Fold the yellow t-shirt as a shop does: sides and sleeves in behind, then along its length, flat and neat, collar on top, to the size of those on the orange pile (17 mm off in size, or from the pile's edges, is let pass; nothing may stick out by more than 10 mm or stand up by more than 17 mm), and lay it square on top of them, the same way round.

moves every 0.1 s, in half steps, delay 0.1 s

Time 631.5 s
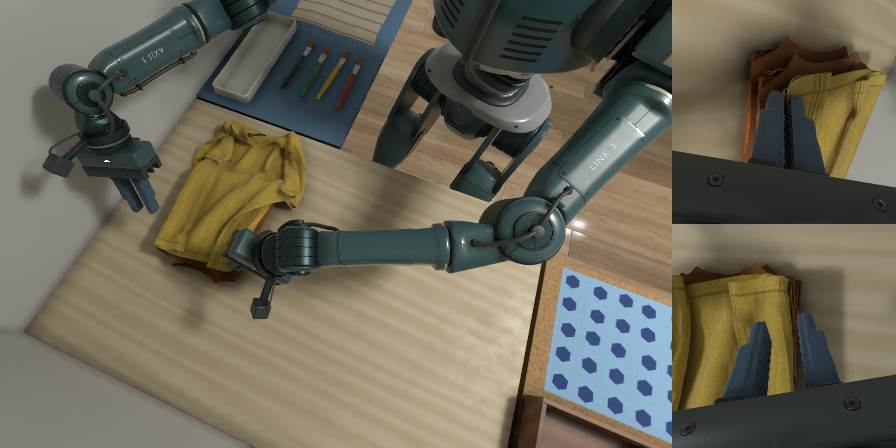C567 R418645315508589456401514509022e460602398 L456658294436576512429436530003e566607293

R518480538513470510500e493498521
R520482537511470509506
R520488537511470509500
R518490538511470509500
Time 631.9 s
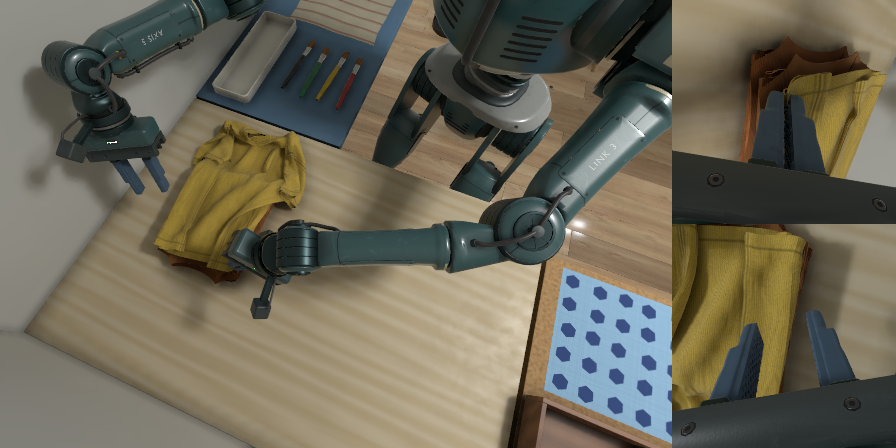C567 R422640323510593466401506488035e459601403 L456658294436576512429436530003e566607293

R520494540510468507500
R521496541510468507504
R522496543510468507500
R521498544508470506500
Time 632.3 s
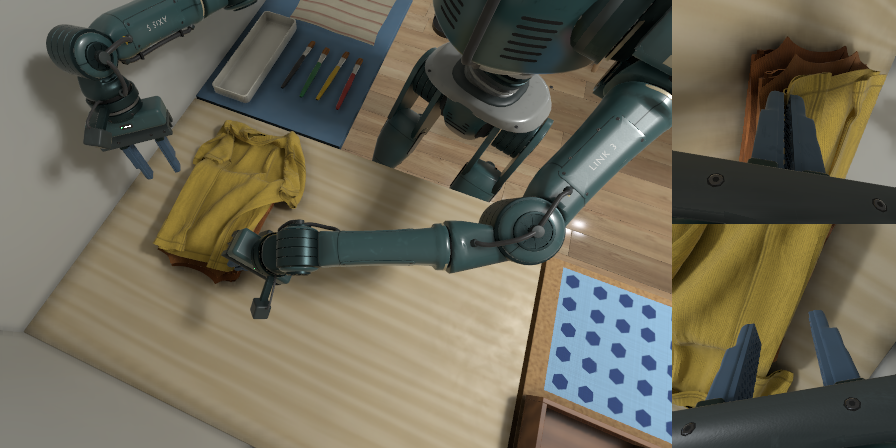C567 R426638332511596475406502466039e457601409 L456658294436576512429436530003e566607293

R520500545508470506500
R521498547510468507503
R522496545510468507500
R522498548508468506500
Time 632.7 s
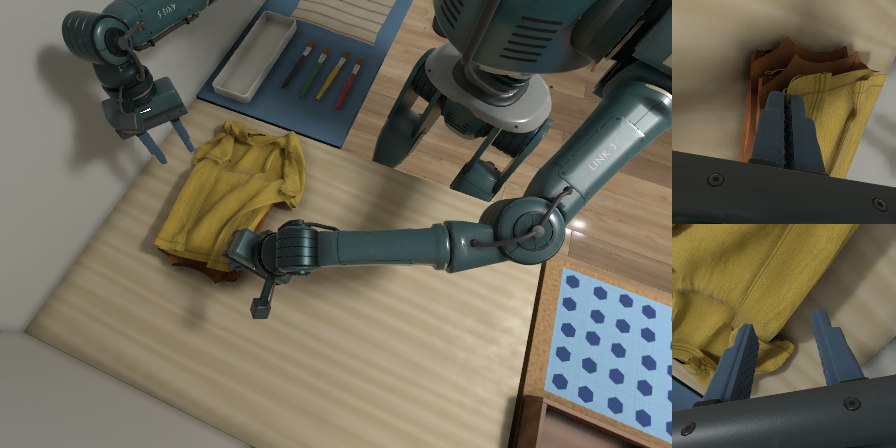C567 R430638341510598484416499445042e456600417 L456658294436576512429436530003e566607293

R522500548508470506500
R522500551510470507504
R522502551508468506500
R524506552508468506500
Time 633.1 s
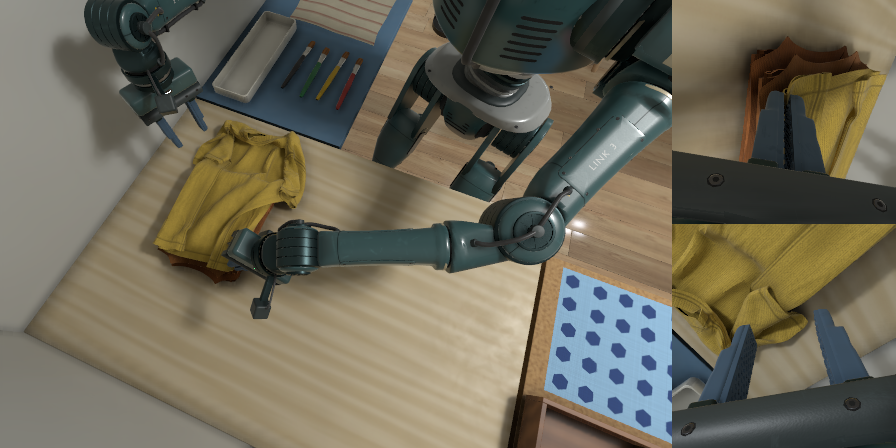C567 R435637352507599492431499428046e456599425 L456658294436576512429436530003e566607293

R525512554507468507500
R525518554504468507503
R522522551503472506500
R518522544504476504500
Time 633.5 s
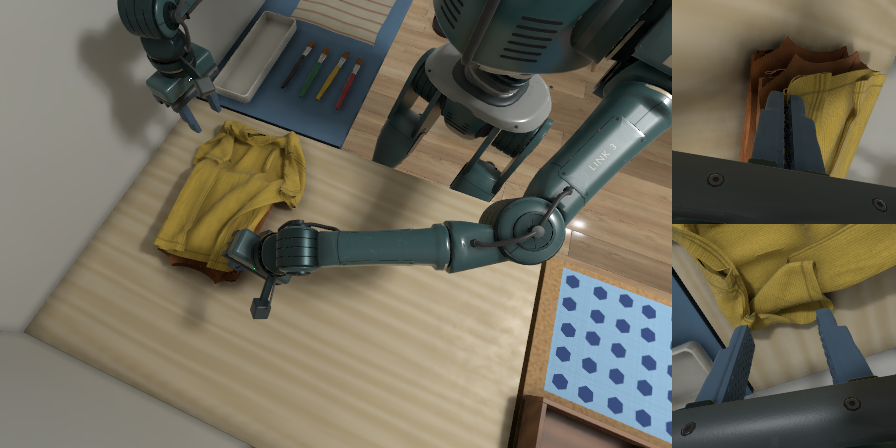C567 R440640363503600498450500413049e457598436 L456658294436576512429436530003e566607293

R514516531503482503500
R510510521501488501500
R504504510
hold
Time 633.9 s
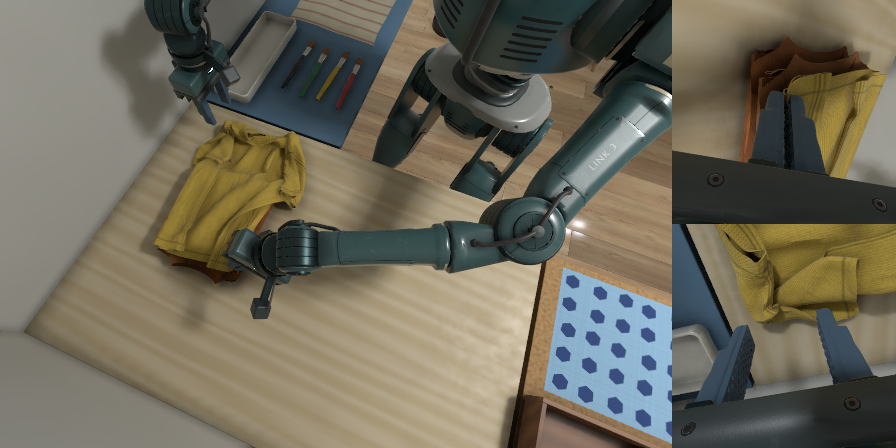C567 R443643370500600500463500407049e459597444 L456658294436576512429436530003e566607293

R500502500
hold
hold
R501504499504502499500
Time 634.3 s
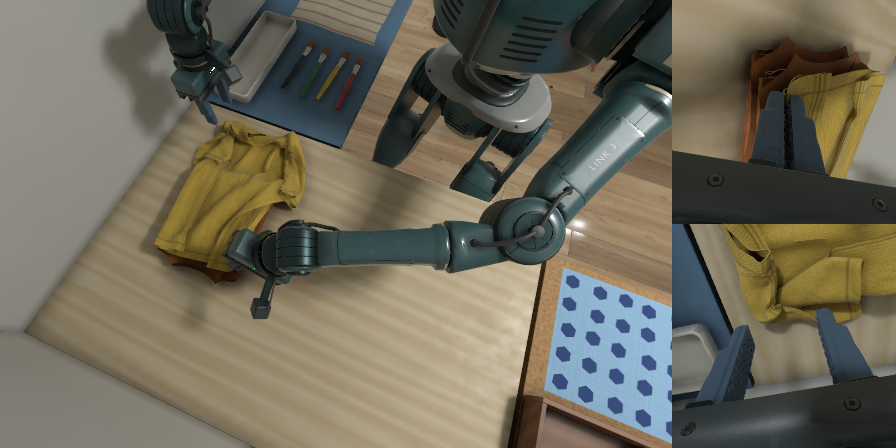C567 R443644371500600500464500407049e459597444 L456658294436576512429436530003e566607293

R503512497508504497496
R503520494514506494500
R503526494517508492496
R504528496517510492500
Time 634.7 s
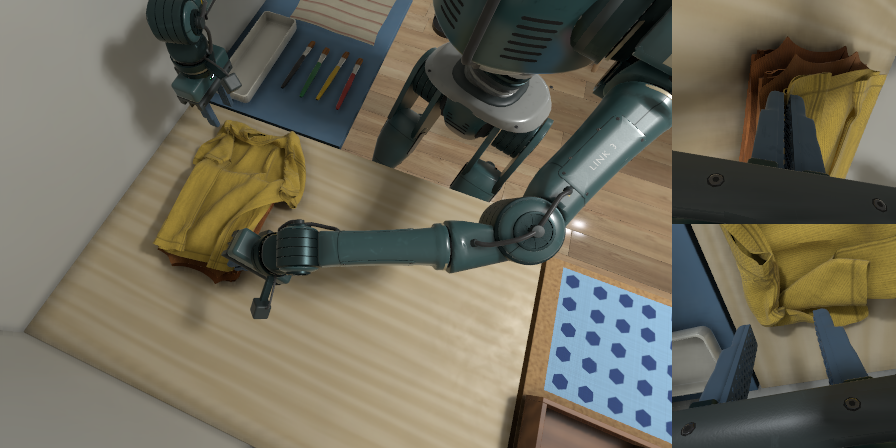C567 R444646370503600506461506408045e458599440 L456658294436576512429436530003e566607293

R503526497518510493497
R504526499518508493500
R504528499517508492497e496502465
R504528501517510492500e494494469
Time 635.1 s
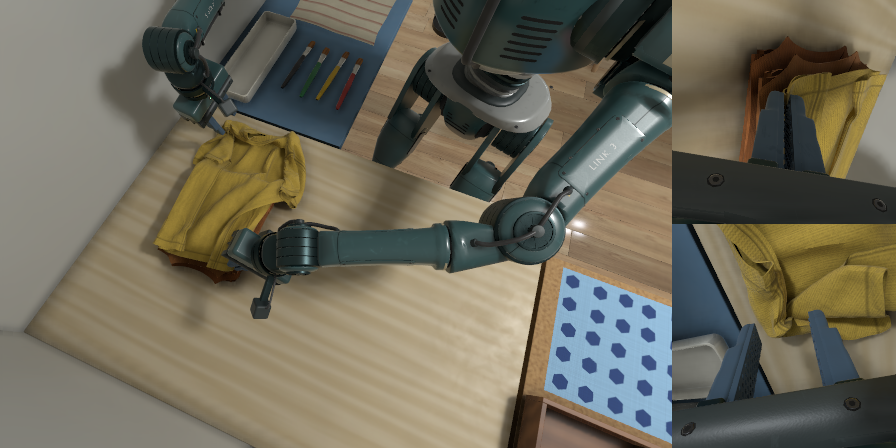C567 R445652370510598519456521413038e457602432 L456658294436576512429436530003e566607293

R503526503517510492500e494492469
R503528503514508492500e497498475
R503528503513508493500e499502476
R503528503511508494500
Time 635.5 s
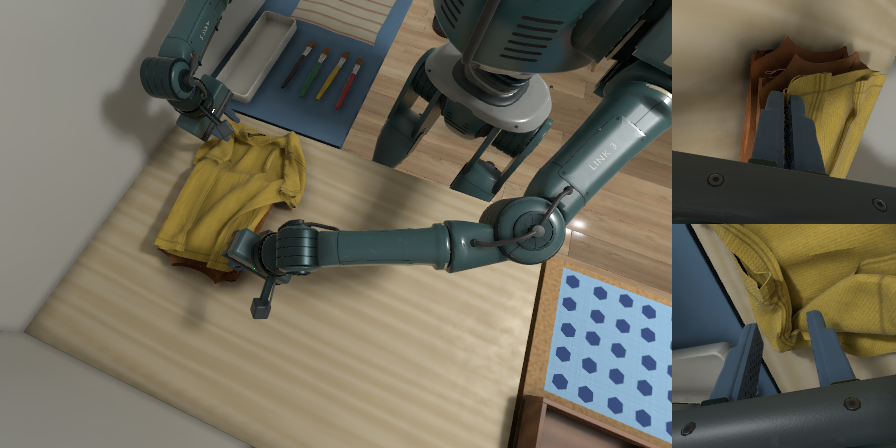C567 R446658370518594530452534419035e457601426 L456658294436576512429436530003e566607293

R504526501511506494500
R506524503507504496500
R504520504
R503516506500502500497
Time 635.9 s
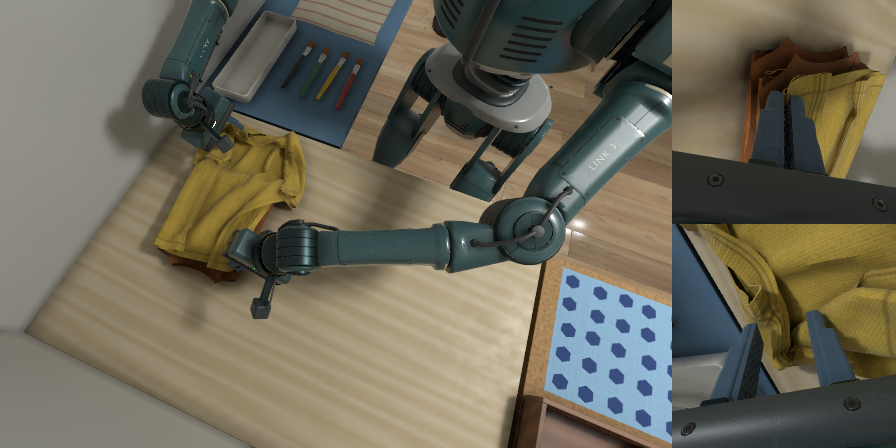C567 R446664370523591536450543425035e457603422 L456658294436576512429436530003e566607293

R501510504500500500500
hold
R501502501
hold
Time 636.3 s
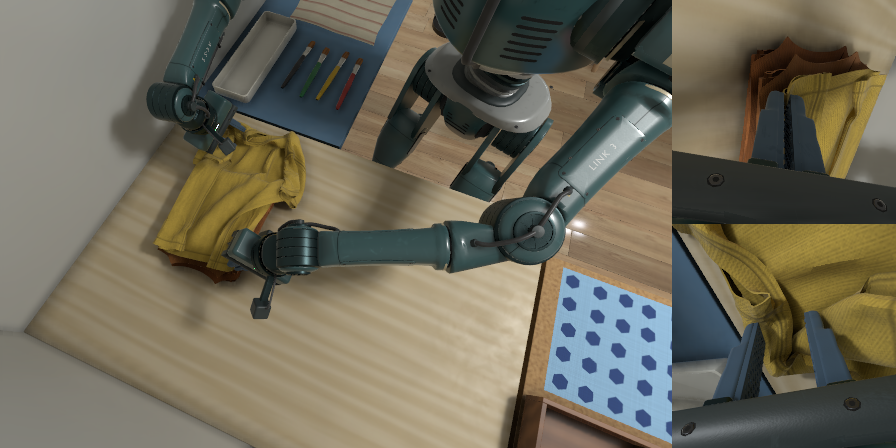C567 R447666371523590536450543425032e457604422 L456658294436576512429436530003e566607293

R500500500
hold
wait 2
R501500501500500500495
R501502501499500499490
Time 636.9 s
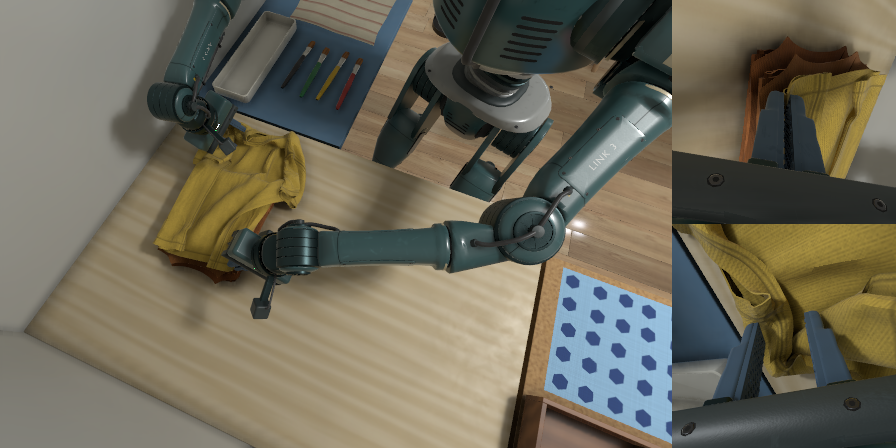C567 R447666371523590536450543425032e457604422 L456658294436576512429436530003e566607293

R501502501
R503502503500500500493
R503502503
R501502504500500500495
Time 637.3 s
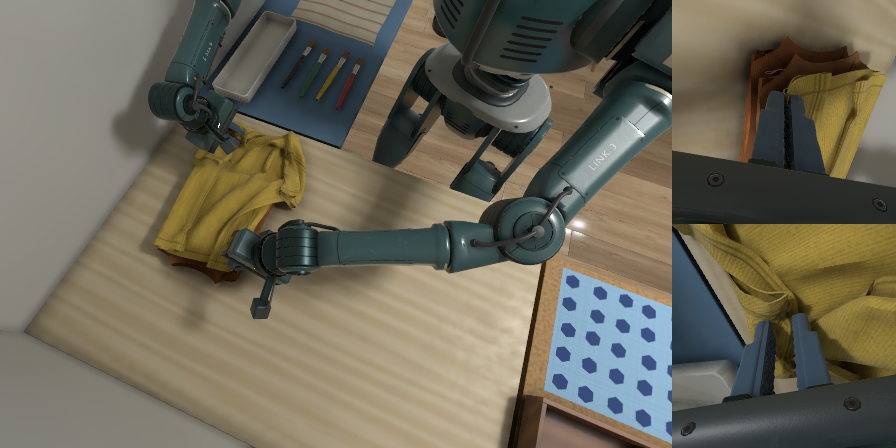C567 R447666372523591535450542425015e457604423 L456658294436576512429436530003e566607293

hold
R501500501
R501500501500500500495
R500500500500500500495
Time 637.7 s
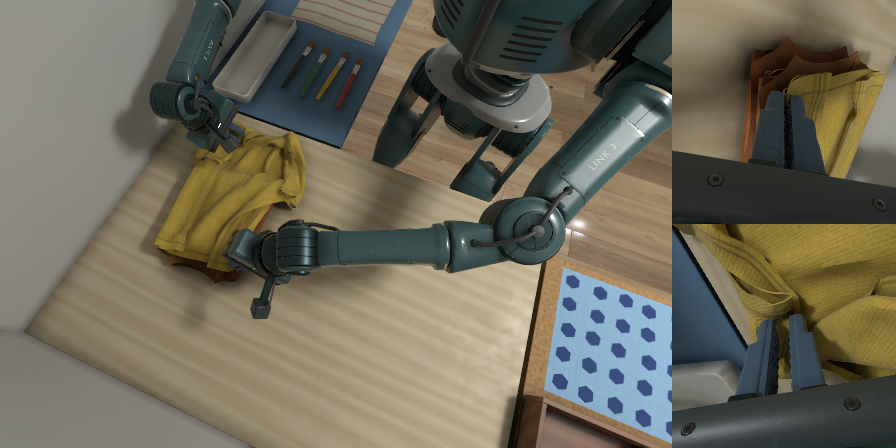C567 R448667372524591535450542424006e457604424 L456658294436576512429436530003e566607293

hold
hold
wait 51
R501494501497500503500
R503486506493500504500
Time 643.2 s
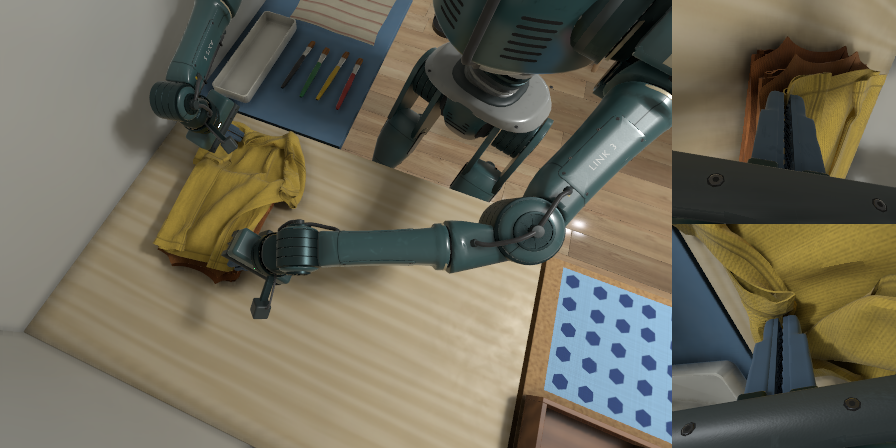C567 R448667372524591535450542424002e457604424 L456658294436576512429436530003e566607293

R503478508486498508500
R504474513483498511500
R503474517479496513500
R503478520477496514500
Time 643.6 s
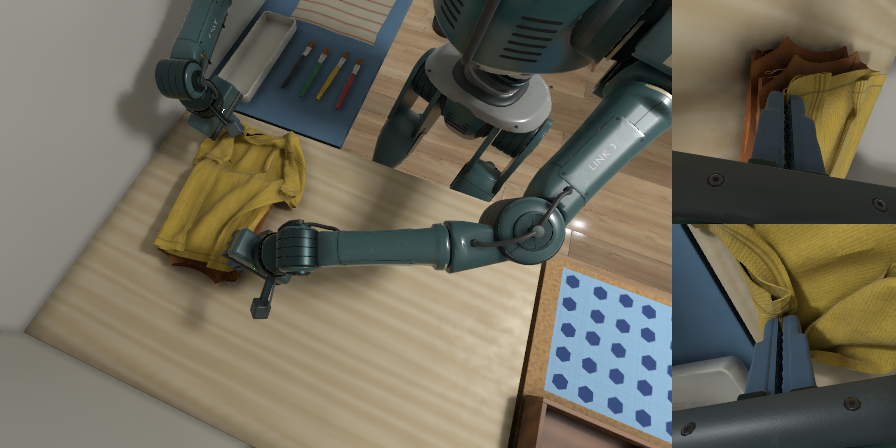C567 R448662374518595527449533421002e457602431 L456658294436576512429436530003e566607293

R504484518479498513500
R504490513483498508500
R503496508490500504500
hold
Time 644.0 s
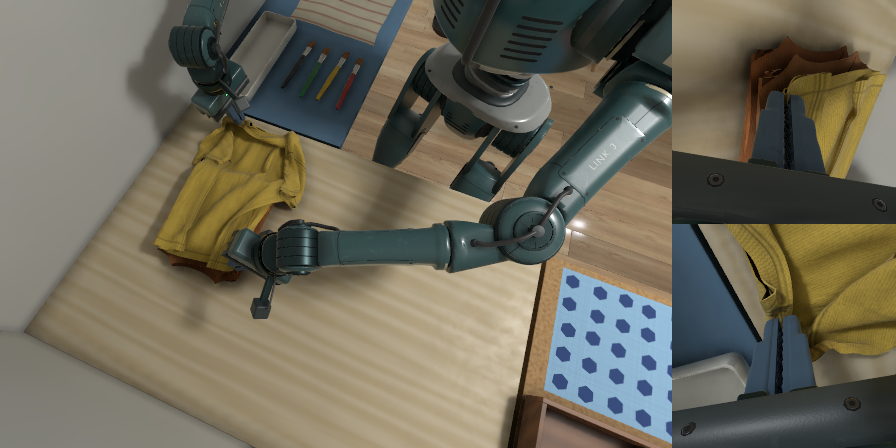C567 R449659378508599513448515416002e459597444 L456658294436576512429436530003e566607293

R500500500500500500500
hold
hold
R500500503497500503500
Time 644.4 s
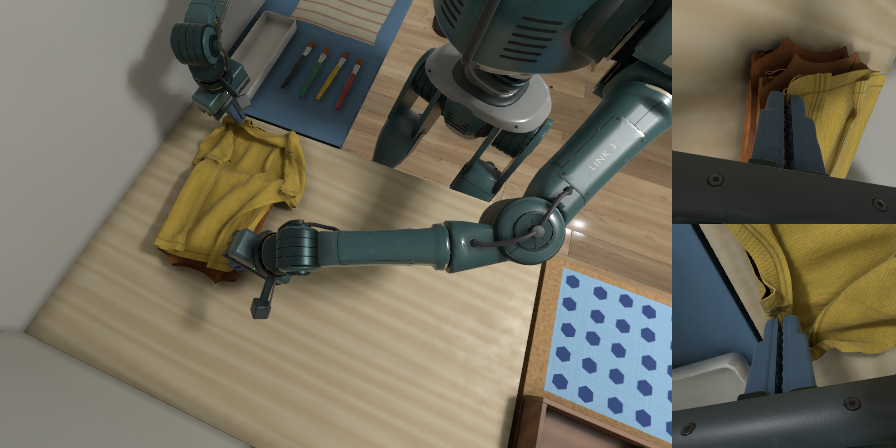C567 R449659378508599512448514416002e459597445 L456658294436576512429436530003e566607293

R501500507493498504500
R504500513487498507500
R506502514484496510500
R504504516484496510500
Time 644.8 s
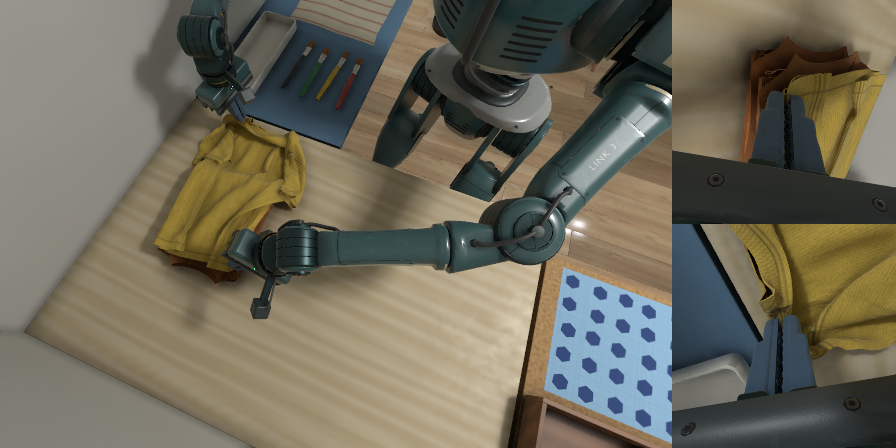C567 R449659380503600505449506414002e460595449 L456658294436576512429436530003e566607293

R503504514484496510500
R503506514482498510500
R504506516482498510500
R504508516483498508500
